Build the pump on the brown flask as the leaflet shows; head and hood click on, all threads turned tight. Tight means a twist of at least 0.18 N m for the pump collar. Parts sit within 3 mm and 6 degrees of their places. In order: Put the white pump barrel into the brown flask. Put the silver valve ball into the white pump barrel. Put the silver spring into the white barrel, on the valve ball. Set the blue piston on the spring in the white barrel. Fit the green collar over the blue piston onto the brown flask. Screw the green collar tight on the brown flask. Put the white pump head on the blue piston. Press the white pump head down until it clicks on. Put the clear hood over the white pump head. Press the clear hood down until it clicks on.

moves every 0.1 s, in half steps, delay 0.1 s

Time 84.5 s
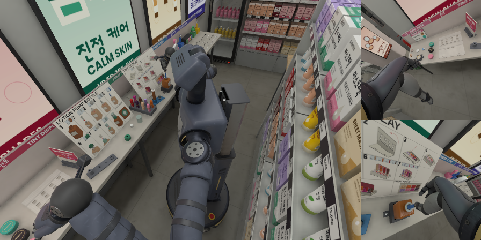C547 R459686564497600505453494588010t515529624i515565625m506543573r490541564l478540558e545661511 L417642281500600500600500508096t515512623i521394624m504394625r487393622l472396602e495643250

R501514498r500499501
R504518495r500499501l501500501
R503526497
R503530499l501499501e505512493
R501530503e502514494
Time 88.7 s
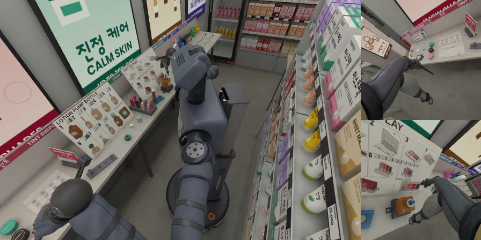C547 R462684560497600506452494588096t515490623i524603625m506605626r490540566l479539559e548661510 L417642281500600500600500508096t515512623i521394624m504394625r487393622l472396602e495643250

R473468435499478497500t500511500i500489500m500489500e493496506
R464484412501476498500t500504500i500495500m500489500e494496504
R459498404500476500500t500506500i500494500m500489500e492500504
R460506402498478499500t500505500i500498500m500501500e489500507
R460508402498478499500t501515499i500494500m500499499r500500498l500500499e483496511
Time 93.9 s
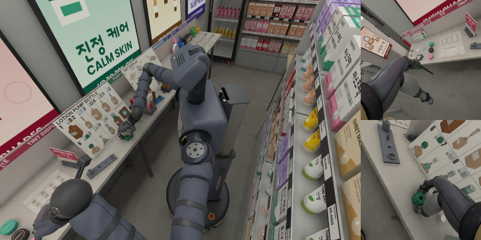C547 R404728425501600500400501490038t515519625i524573626m506571626r490540567l479539559e444650501 L417642281500600500600500508096t515512623i521394624m504394625r487393622l472396602e495643250

Rt501513497i499494499m500498498r500500497l501500497
Rt501512498m500496499r500500497
R500496500i499493499r500500497l501501497
R500482500500502500500r500500497
R503462503500504500500m500495499r500500497l500500498e501476503
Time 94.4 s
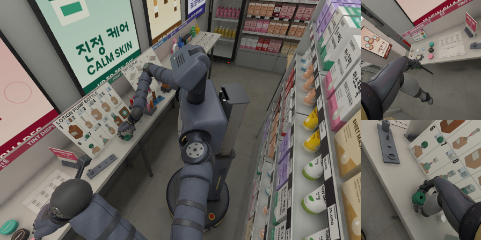C547 R404728425501600500400501490035t515522624i524572625m506572625r490540563l479539556e444650501 L417642281500600500600500508096t515512623i521394624m504394625r487393622l472396602e495643250

R509438521500508500500r500500497l500500498
R516424542500514500500t501512498l500500498
R526430563500516500500i499492499r500501497l500501498
R533440578500514500500t501514497i499492498m500494498l500501498
R532446587500514500500
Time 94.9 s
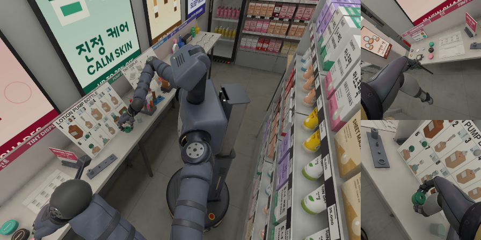C547 R407713432500600500400500500035t515522624i524572626m506572625r490540559l479540553e452642509 L417642281500600500600500508096t515512623i521394624m504394625r487393622l472396602e495643250

R529448590502514501500r500501499l500501499
R526452591503514499500
R525456595501514498500
R525462599500514500500r499501499
R529464600500512500500
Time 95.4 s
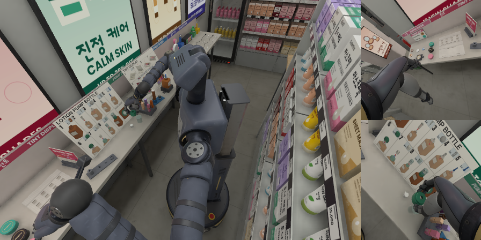C547 R415700457501600500401501513034t515522624i524572625m506571625r490541557l478542551e481640523 L417642281500600500600500508096t515512623i521394624m504394625r487393622l472396602e495643250

R535468601500514500500
R540470600500516500500e624532499
R545474596502518501500e617534490
R549476593503518499500e607536482
R552478590501516498500
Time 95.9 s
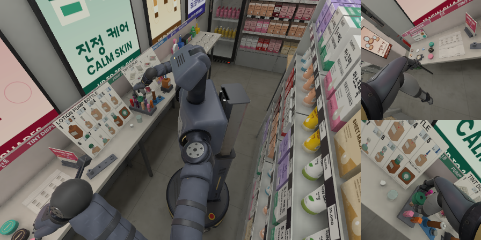C547 R425691483500600499404500526034t515522624i524572625m506571625r490542556l478542551e515647525 L417642281500600500600500508096t515512623i521394624m504394625r487393622l472396602e495643250

R552480590500516500500
R549482593502516501500
R544482593503516499500e566518471
R542484594501516498500e548518473
R538484598500516500500e543514476
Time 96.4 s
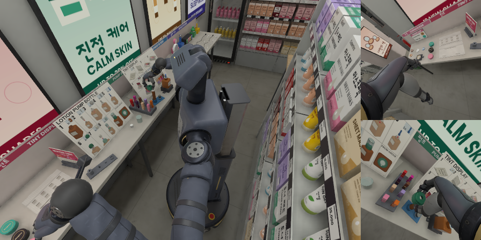C547 R439686507500600500408500540034t515522624i524572625m506571625r490542556l478542551e539653517 L417642281500600500600500508096t515512623i521394624m504394625r487393622l472396602e495643250

R538484598500518500500e536508479
R540484598500518500500e525504484
R540482598500518500500e519500488
R538482598502516501500e512500492
R538480598503514499500e508500495
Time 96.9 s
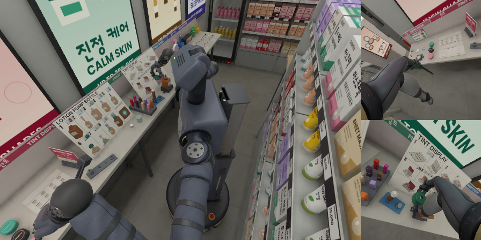C547 R450681534500600499416500554034t515522624i524572625m506571625r490542556l478542551e547656511 L417642281500600500600500508096t515512623i521394624m504394625r487393622l472396602e495643250

R539480596501510498500e504494500
R537484589500510500500e499494502
R531492578502512501500e497496503
R520506550e497500501
R509518522e501504498
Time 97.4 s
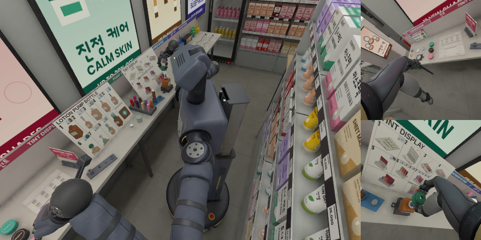C547 R460677558500600500423500563034t515522624i524572625m506571625r490542556l478542551e548655511 L417642281500600500600500508096t515512623i521394624m504394625r487393622l472396602e495643250

R504514506
hold
hold
hold
R498500499
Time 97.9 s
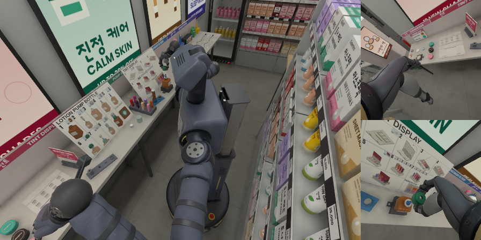C547 R462680561500600500423500564034t515522624i524572625m506571625r490542556l478542551e548656511 L417642281500600500600500508096t515512623i521394624m504394625r487393622l472396602e495643250

hold
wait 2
R501514496
R502532494
R504546495e511518489
R504550495
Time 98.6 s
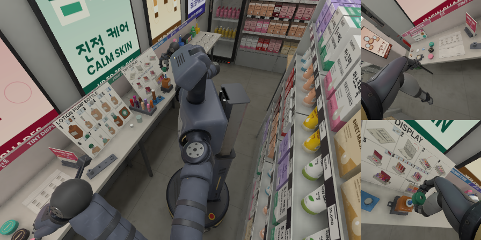C547 R461683560500600500423500564034t515522624i524572625m506571625r490542556l478542551e549656510 L417642281500600500600500508096t515512623i521394624m504394625r487393622l472396602e495643250

R501544496
R501534498
R500524500
R500518500
R499514502
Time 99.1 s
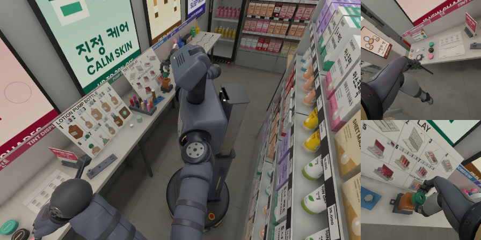C547 R462693559500600500423500564034t515522624i524572625m506571625r490542556l478542551e551659508 L417642281500600500600500508096t515512623i521394624m504394625r487393622l472396602e495643250

R500514506
R500514506
R498516506
R499516504e501488503
R500514500e504482501
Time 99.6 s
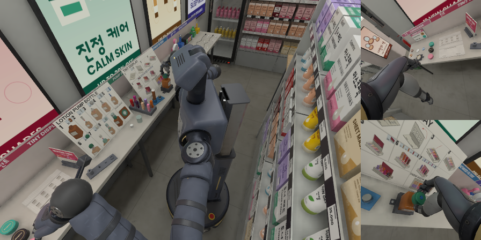C547 R462697560500600500423500564034t515522624i524572625m506571625r490542556l478542551e551659508 L417642281500600500600500508096t515512623i521394624m504394625r487393622l472396602e495643250

R501510498e502490501
Re503498499
hold
hold
R500500500500526500500
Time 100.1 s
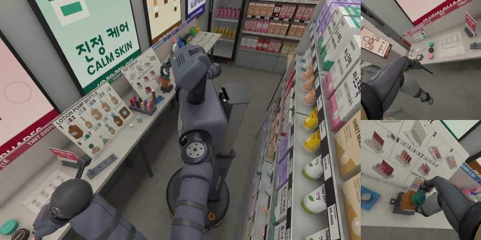C547 R462700560500600500423500564034t515522624i524572625m506571625r490542556l478542551e551657508 L417642281500600500600500508096t515512623i521394624m504394625r487393622l472396602e495643250

R500500500500554500500e492504505
R499500497500580500500t501512498i499493499m500495499r500501499e474518514
R497500497500598500500e454516526
R496500499500608500500e437500538
R496502500500612500500t502511498
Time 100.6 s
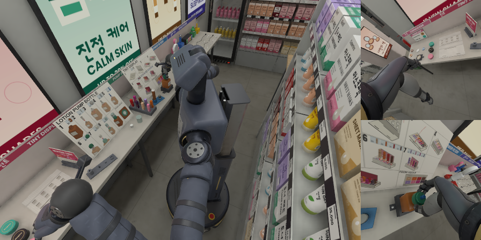C547 R462699560500600500467500594034t514523624i524572625m506572625r490543556l478542551e547659511 L417642281500600500600500508096t515512623i521394624m504394625r487393622l472396602e495643250

R497500501498612499500e408458551
R497500501498612499500e403430549
R497500501499614497500e395424542
R496500499499614497500e397434530 Le498500499
R496500499498614499500e403448519 Le501502498
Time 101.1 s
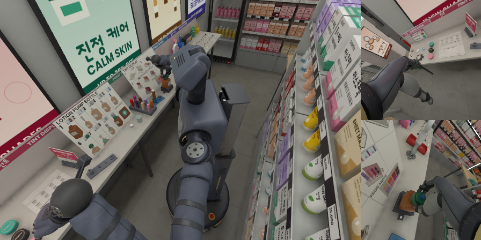C547 R461699561499600500564500577034t514522624i524572625m506572625r490543556l478542551e524647523 L417642281500600500600500508096t515512623i521394624m504394625r487393622l472396602e495643250

R497500501500612500500e415466511 Le501500498
R499502502500600500500e430478504 Le501498498
R500500500500586500500e446482501 Le501500498
R500500500500578500500
R499500502499578502500
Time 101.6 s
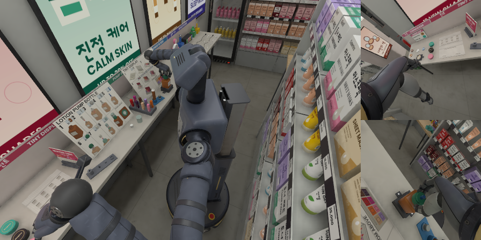C547 R461700561500600501600500492034t515522624i524572625m506572625r490543556l478542551e504638526 L417642281500600500600500508096t515512623i521394624m504394625r487393622l472396602e495643250

R499500502499582502500
R502502501500580500500
R502500501500570500500
R500500500499554502500t501507499i499496499m500497499
R502500501500530500500t500501500i500499500m500499500
